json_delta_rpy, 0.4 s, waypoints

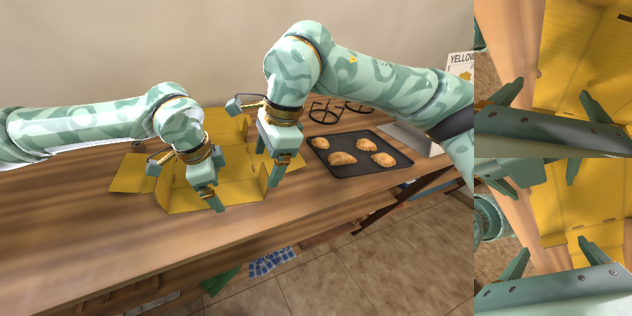R 474 -116 97, 0 8 -100, 100 1 0, 95. L 472 2 37, -1 -24 -97, 100 2 -1, 110. Base. Camera 236 -12 367, 70 -11 -70, -15 -99 0

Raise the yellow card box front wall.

{"right": {"position": {"x": 3.8, "y": -1.0, "z": -46.1}, "rotation": {"roll": 0.0, "pitch": 0.1, "yaw": 0.0}}, "left": {"position": {"x": 0.7, "y": -1.0, "z": -27.5}, "rotation": {"roll": -0.1, "pitch": -0.2, "yaw": -0.2}}, "base": {"forward": 0.1, "left": 0.0, "turn_left": 0.0}}
